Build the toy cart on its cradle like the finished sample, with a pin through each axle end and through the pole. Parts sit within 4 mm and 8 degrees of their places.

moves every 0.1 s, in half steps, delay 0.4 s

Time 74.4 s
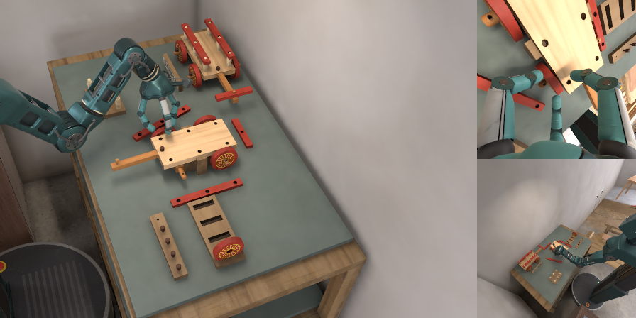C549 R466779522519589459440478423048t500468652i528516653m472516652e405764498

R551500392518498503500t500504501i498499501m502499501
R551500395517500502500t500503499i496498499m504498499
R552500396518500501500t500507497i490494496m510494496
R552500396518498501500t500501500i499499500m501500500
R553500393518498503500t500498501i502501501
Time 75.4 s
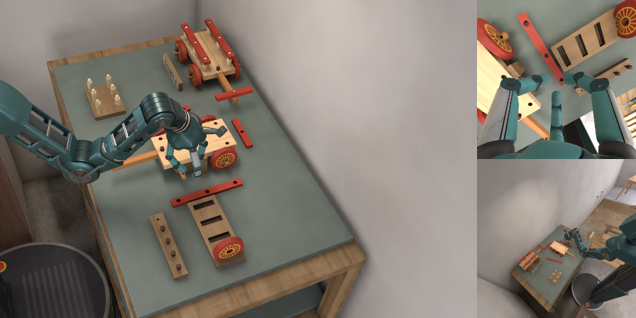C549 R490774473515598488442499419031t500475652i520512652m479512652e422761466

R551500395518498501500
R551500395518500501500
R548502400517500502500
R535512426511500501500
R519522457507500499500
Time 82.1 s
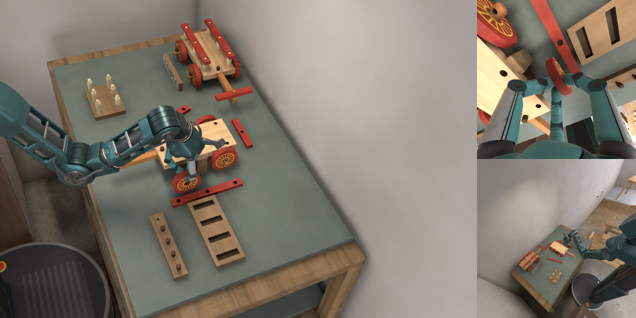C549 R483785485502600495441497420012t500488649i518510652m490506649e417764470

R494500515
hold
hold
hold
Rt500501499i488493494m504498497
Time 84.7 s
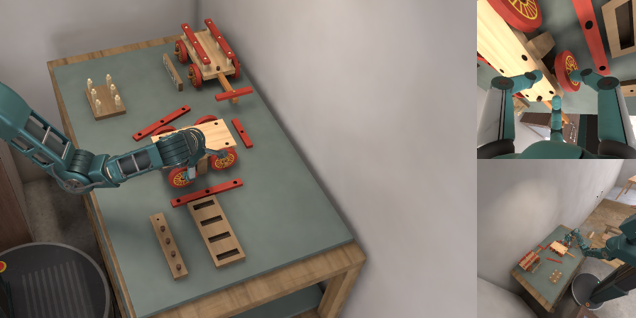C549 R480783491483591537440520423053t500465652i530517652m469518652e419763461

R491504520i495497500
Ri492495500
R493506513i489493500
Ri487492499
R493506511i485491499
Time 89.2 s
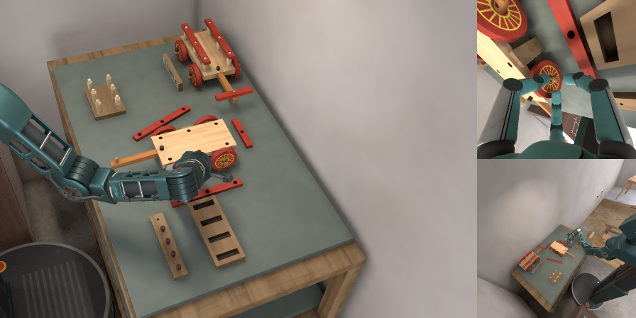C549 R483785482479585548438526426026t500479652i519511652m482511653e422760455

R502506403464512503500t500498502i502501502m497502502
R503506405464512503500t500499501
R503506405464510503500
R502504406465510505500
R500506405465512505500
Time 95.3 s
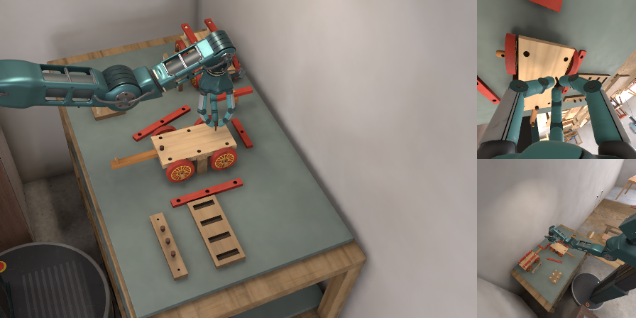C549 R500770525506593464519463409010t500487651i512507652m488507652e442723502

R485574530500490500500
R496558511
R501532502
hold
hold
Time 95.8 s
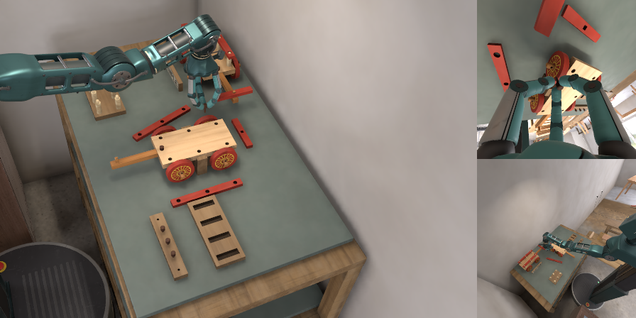C549 R492779543513593465537463415010t500487651i512507652m488507652e437722512

hold
hold
hold
hold
hold
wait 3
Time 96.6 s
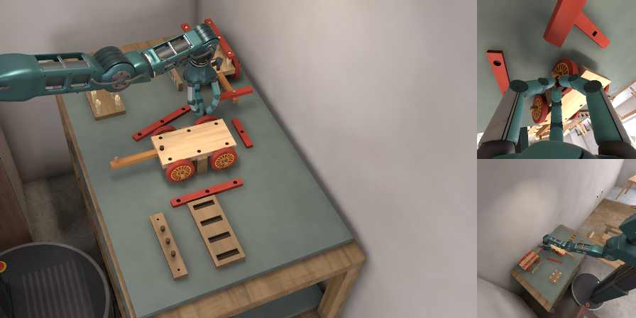C549 R493783544513593465537463415010t500487651i512507652m488507652e437722512

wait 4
R500500497
R501500494497500500500
R501502494496498498500
R502502496496498498500
hold
R500502497
R499504498
R499508498
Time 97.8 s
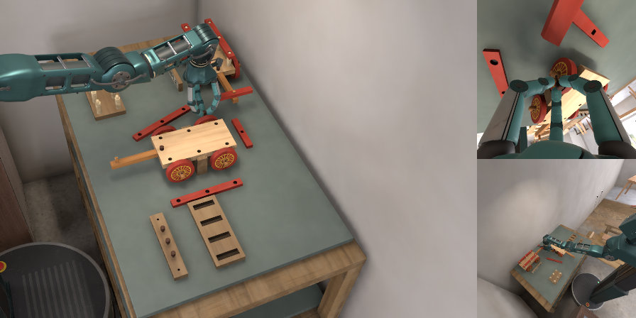C549 R493784543514592464537461416010t500487651i512507652m488507652e437723512

R500508500
R500508500
hold
hold
hold
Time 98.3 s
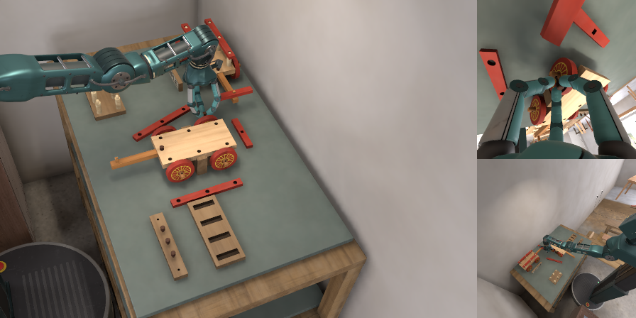C549 R493785542514592463537461416010t500487651i512507652m488507652e437723512

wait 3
R502508499
R502514499t500498501i499499499m501499499
R502512499t500495501i502501500m498501500
R500506500t500494501i504502500m496502500
hold
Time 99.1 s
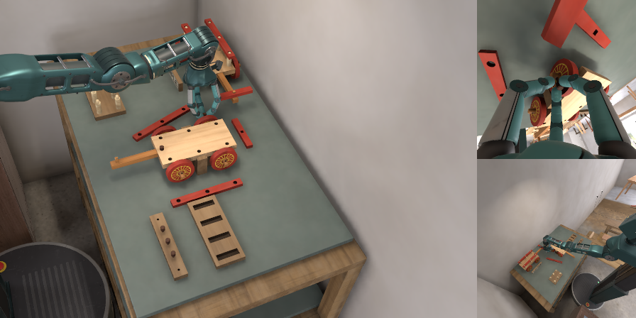C549 R493786542514592463537461416010t500487651i512507652m488507652e437722512

R498500501m497502501
Rm499501501
R500498503
R498490507
R496480511
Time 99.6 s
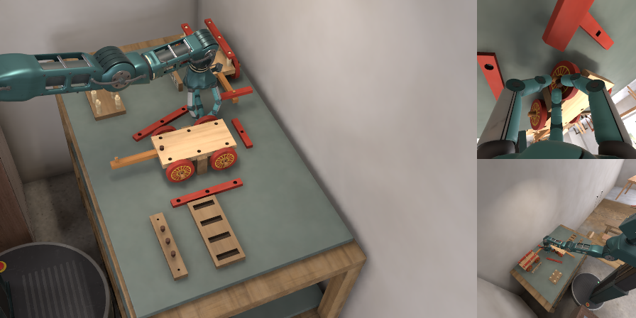C549 R493788542514592463537461416020t500481652i516509652m484509652e437722512

R495474509
R497474505
R497484503
hold
R500500500
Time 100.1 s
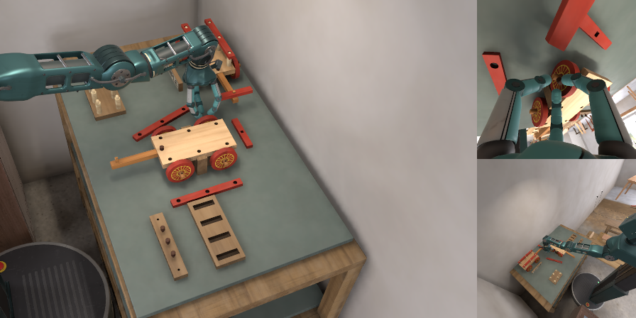C549 R492784544514592463537461416021t500481652i516509652m484509653e436721513

hold
hold
R500480497500502500500
R500460490500504500500
R498450468506514501500
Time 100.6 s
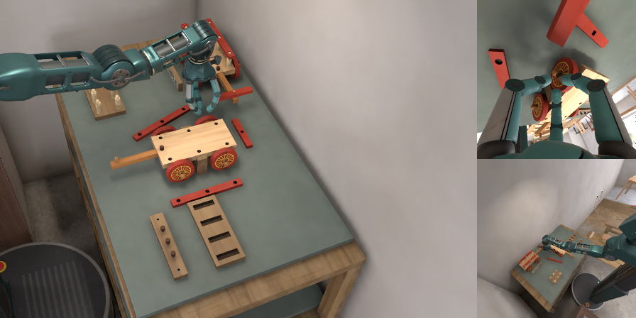C549 R492782544514592463537461416021t500481652i516509652m484509653e436721513

R495454443510524500500
R492472417513534500500
R488494399516540500500
R486510390516544500500
R486512388517546499500
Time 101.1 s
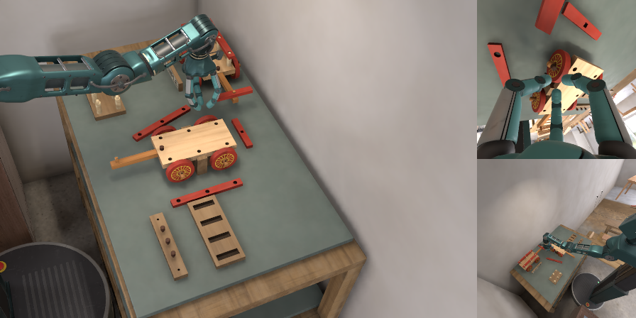C549 R491774539511593466529464412021t500481652i516509652m484509653e436728508

R488510389517546499500
R489510388517546499500
R488510389516546500500
R488512389517546502500
R488512389518546501500
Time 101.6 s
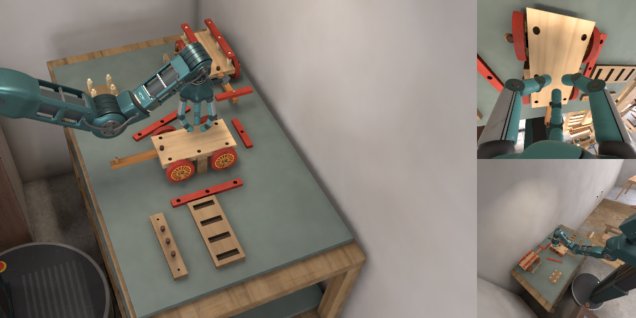C549 R488774512501598478493478403021t500481652i516509652m484509653e432747488

R488510389517546499500
R488510389517546499500
R486512390517546499500
R486512390517544499500
R486512390517544499500
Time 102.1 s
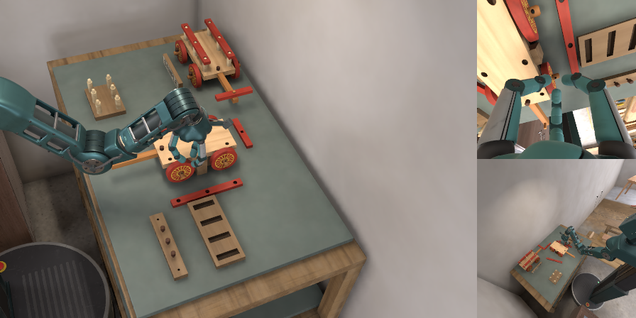C549 R485777484496600495455494411021t500481652i516509652m484509653e426757469

R488510389517546499500
R486512390516546500500
R486510390516546500500
R486512390517544499500
R487516395516542497500
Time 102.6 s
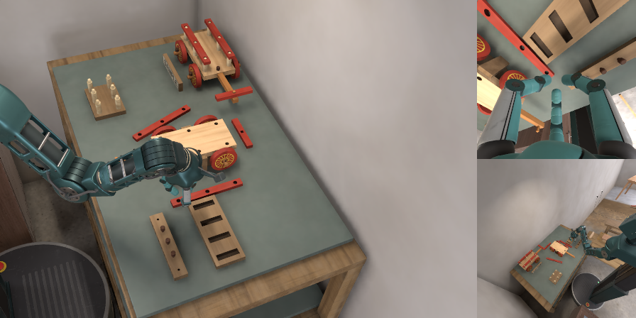C549 R482780456498599513423507436021t500481652i516509652m484509653e418762453

R487522408514538499500
R491530438510526500500
R495538468503514500500
R500530490
hold
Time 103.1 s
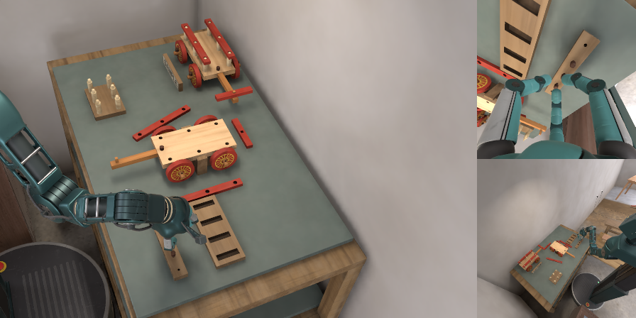C549 R479783430506596527405514471021t500481652i516509652m484509653e410764441

R501502502500500500500
hold
R500502500
R500510500
R498522501
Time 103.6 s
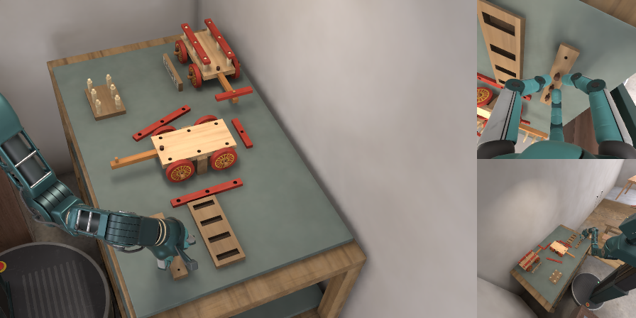C549 R478789426508596528404515477021t500481652i516509652m484509653e408765440

R498530501
R500530500
R500522500
hold
hold
Rm502499500
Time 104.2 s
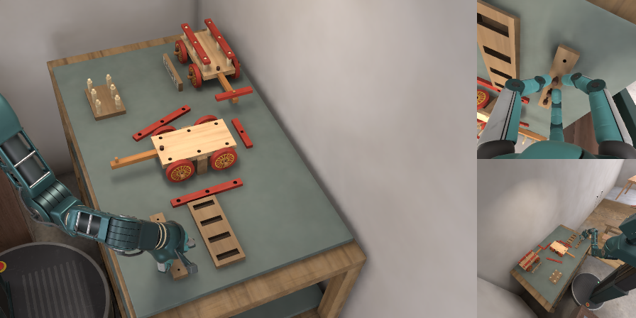C549 R478794426508596528404515477021t500481652i516509652m484509653e407766441

Rt500504501i497498501m504497500
hold
Rt500504500i496498500
Rt500504498i496498498m506497498
Rm506497497
Ri497498499
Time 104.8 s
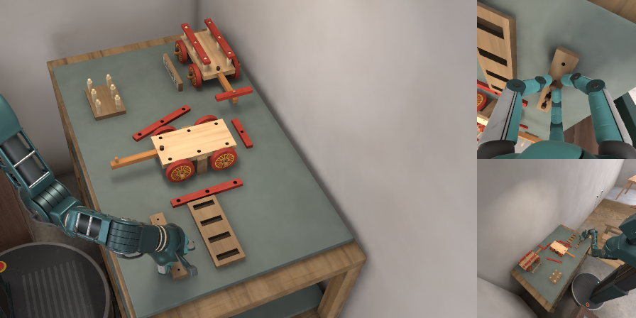C549 R478796426508596528404515477015t500484653i514508653m487508653e406766441

Rt500504499m505497498
Ri498499499
hold
R500486500t500503499i501500500m504498498
R501470504t500502499i502501501
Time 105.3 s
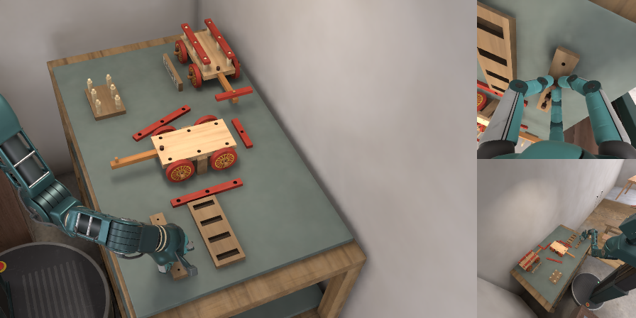C549 R478796426508596528404515477009t500485653i510506651m488507652e406766441

R514464527500492500500m503498499
R529474561502482499500t500502499i502501501m502498499
R542482587503476500500
R547486596503474500500t500502499
R548486598503474500500m502499499
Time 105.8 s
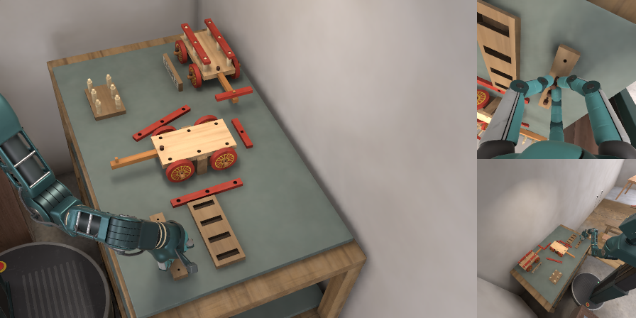C549 R479791428507596528404515476010t500485653i510506651m488507653e408765441

R548486598502474499500
R547486596503474500500i501501500
R548484598504474499500
R548484598504474499500
R545486597502474499500i499499500m503497498
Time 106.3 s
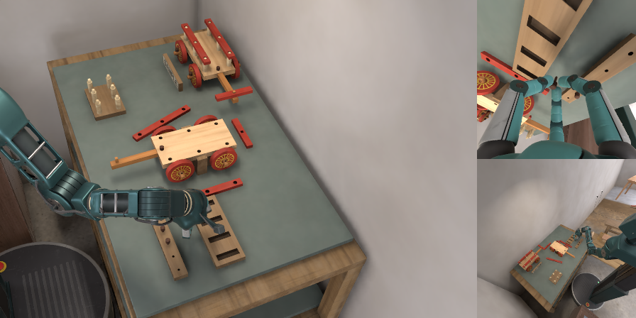C549 R490787451501595531412515455011t500485653i511506652m488507653e418761448

R545486597502474499500t500503499m504497498
R547486596503474497500m504497498
R547484596504474499500
R547486593503474500500m503498499
R536496574502480499500t500502499m502498499
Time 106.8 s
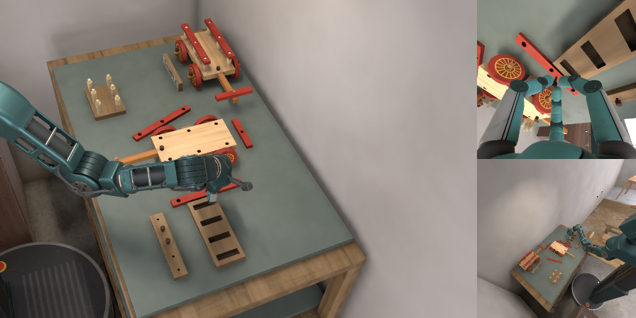C549 R502783476493595532425516436011t500485653i511506652m488507653e431753457

R522512546502488499500i501500500m502498499
R509516521502494499500
R502508506m502498499
Rm502498499
Rm502498499
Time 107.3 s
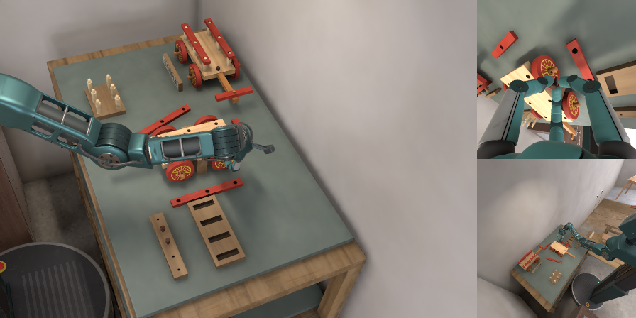C549 R511782497487594532438517423011t500485653i511506651m488507653e442739466

hold
R498502501
R497502505500502500500
R497502505
R498504504
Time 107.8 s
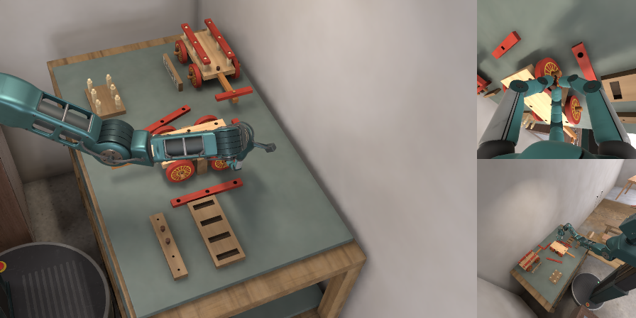C549 R512783498487594532439518423011t500485653i511507652m488507653e443739466

R500506503
R500508503
R500506500
R500506500
R500506500
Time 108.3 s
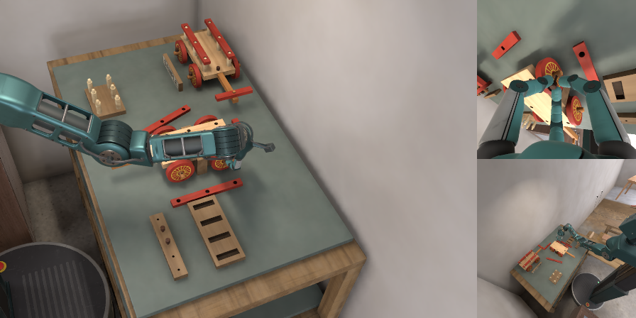C549 R511784498487594532439518423011t500485653i511507652m488507653e442740466

hold
hold
hold
R500506500t500501499m501499499
R498514501t500501500m501500500
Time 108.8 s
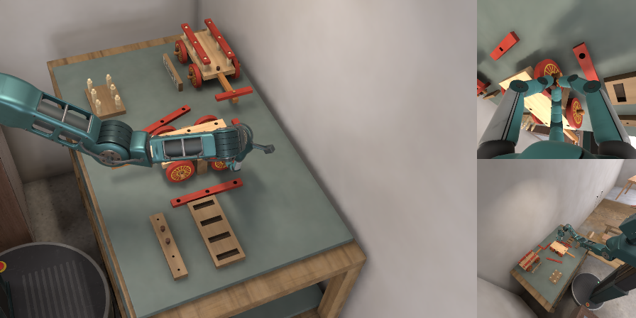C549 R511786499487594532439518423011t500485653i511507652m488507653e442740466

R498512501t500499500i501500500m499500500
Rt500498500i502501500m499501500
Rt500498500i502501500m498501500
R502500499t500497500i503502500m497502500
Rt500497500
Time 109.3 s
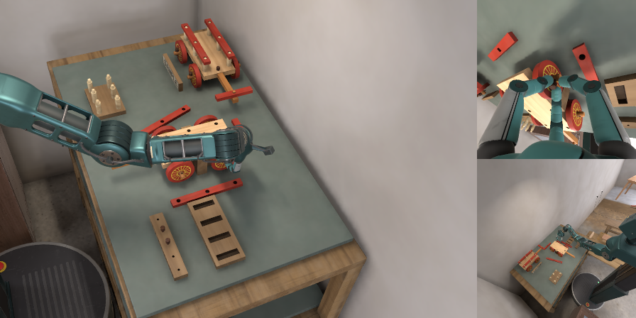C549 R511788499487594532439518423012t500484653i511507651m487507653e442740467

R502498496i501501500
R502490493
R502482490
R502474490i501500501m499501500
R502474493t500501500
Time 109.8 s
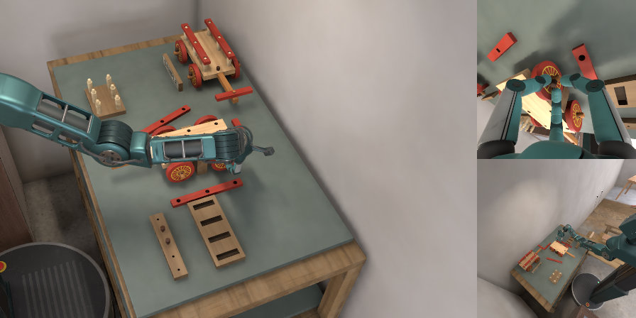C549 R511788498487594532439518423019t500480653i515508651m484509653e442740466

R502482496m500500499
Ri501501500
hold
hold
R500496500
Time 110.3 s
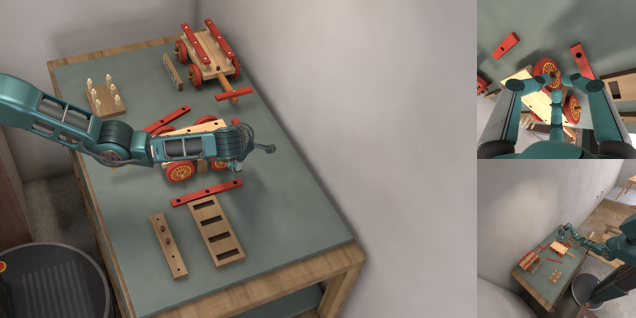C549 R512782497487594532439518423021t500481653i515509652m484510653e443739465

R500484500e502482499
R500468500e502464499
R500454500e502450499
R500446500e502450499
R500440500e503450500
R500448500e502452499
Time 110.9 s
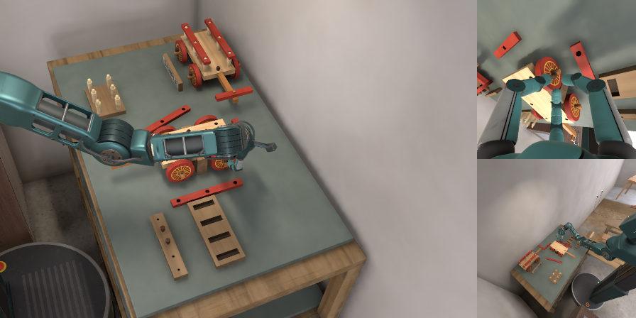C549 R512779497487594532439518423021t500481653i516509652m484509652e443735465

R500452500e500452500
R500454500e500452500
R500452500e500452500
R498458501e500454500
R498468501e500456500
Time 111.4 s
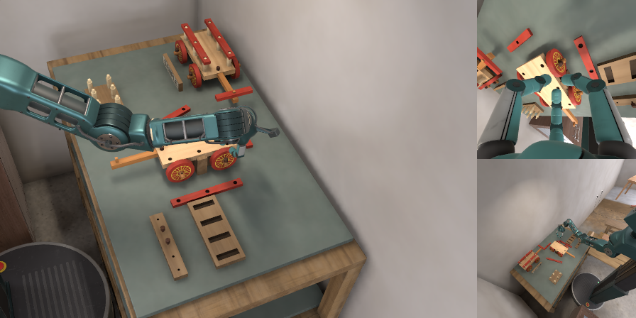C549 R512765496487594532439518423021t500481653i516509652m484509652e443722465

R500484500
hold
hold
hold
hold
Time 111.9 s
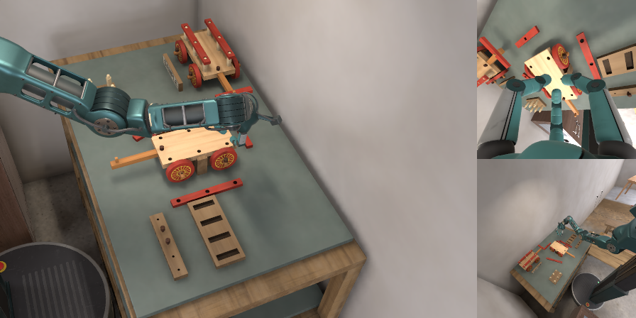C549 R512756497487594532439518423021t500481653i516509652m484509652e443712465

R487506484500506500500
R475514463500512500500
R460528437498520501500
R452534421498524501500
R443540410498528501500
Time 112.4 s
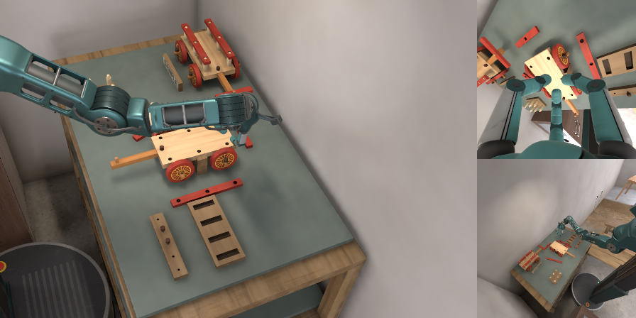C549 R512757496488594532438518424021t500481653i516509652m484509652e442713465

R443540410497528500500
R441540411496528501500
R441542411497528503500
R443542410498528501500
R443542410497528500500
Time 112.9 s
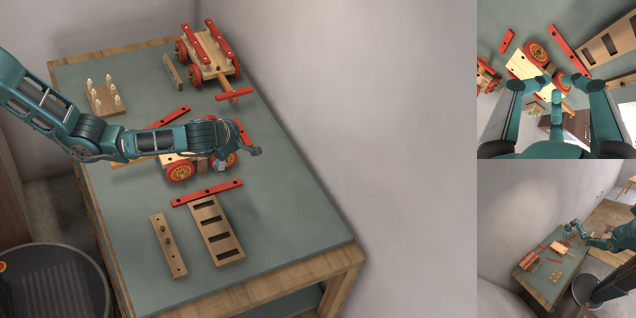C549 R499765476495594533423517439021t500481653i516509652m484509652e426731457

R443540410496528501500
R444540412496528501500
R444540412497528503500
R448540419498526501500
R462538440498520501500
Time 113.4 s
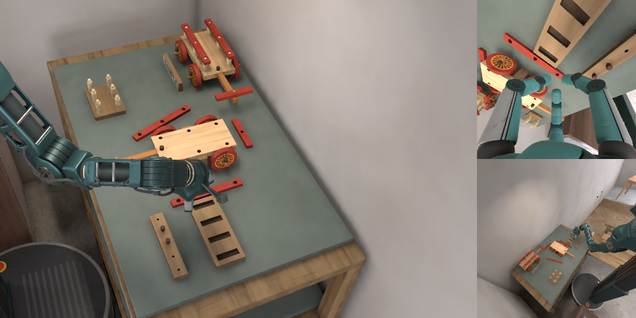C549 R485776453503595531410516459021t500481653i516509652m484509652e408741451

R478536466497510500500
R492524486497504500500
hold
hold
hold
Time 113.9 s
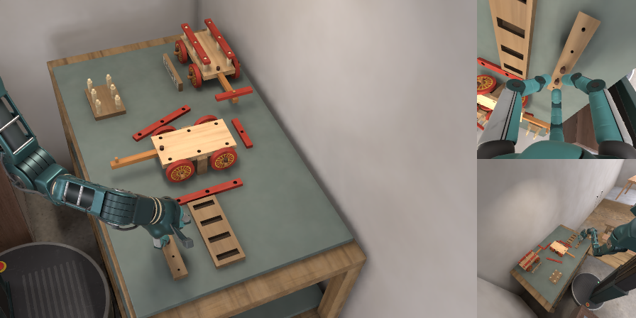C549 R474786435508595529404515477021t500481653i516509652m484509652e398746449

R502516499
R502534499
R502544499
R500540500
R500524500
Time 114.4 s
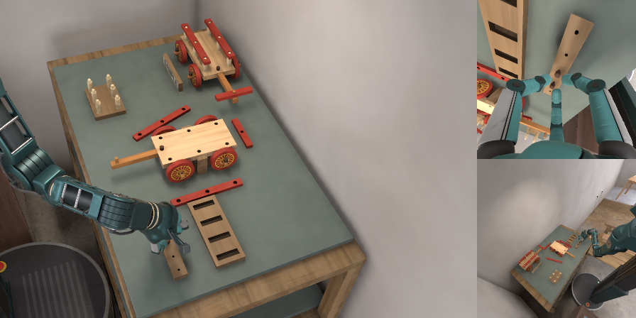C549 R474788435508596528404515478021t500481653i516509652m484509652e397746449

hold
R500500500500500500500
Rt500504499i498499500m502499500
Rt500505499i496498500m504498500
hold
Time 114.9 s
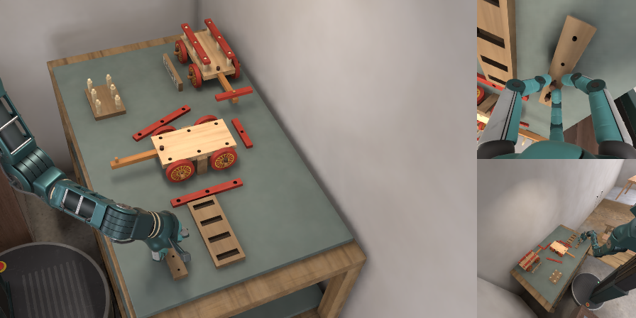C549 R474795435508596528404515478021t500481653i516509652m484509652e397746450

Ri498499499m502499499
Rt500503499i497498498m504498498
hold
hold
R501482502t500503499
R502464509500496500500
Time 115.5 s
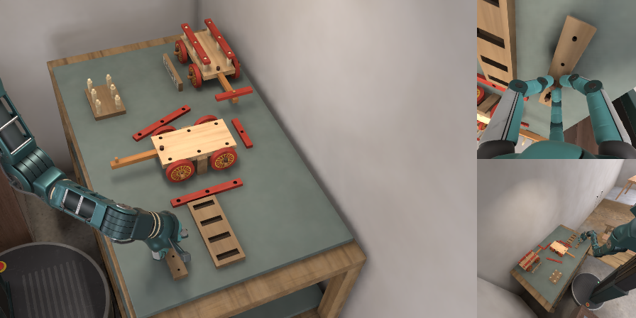C549 R474796435508596528404515478013t500485652i513507652m487508652e397746450

R506462536502486499500
R510472566503474500500
R515478588503466500500
R516480593503464500500
R517482594504464499500
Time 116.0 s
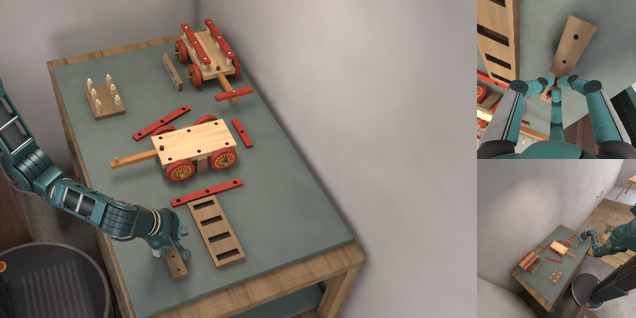C549 R474791436508596528404515476010t500486652i511506650m487507652e397746450

R517480594506462501500
R516480593506462501500
R514480594504464499500
R516482593504464499500
R515484588504466499500
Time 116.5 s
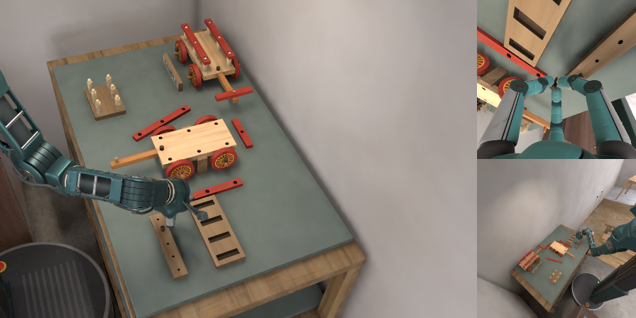C549 R478786458499595532415516449010t500486652i511506650m487507652e404744455

R510498564504476499500
R505512537504486499500
R501512514503494500500
hold
R502500499
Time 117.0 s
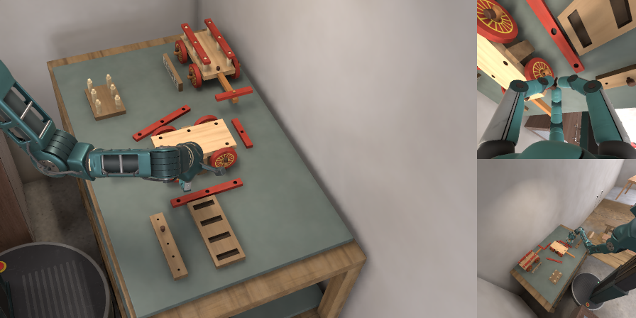C549 R481781482489594533436518426010t500486652i511506650m487507652e412741460

hold
hold
R500500503502500499500
R500502503503500497500
R500502503503500497500
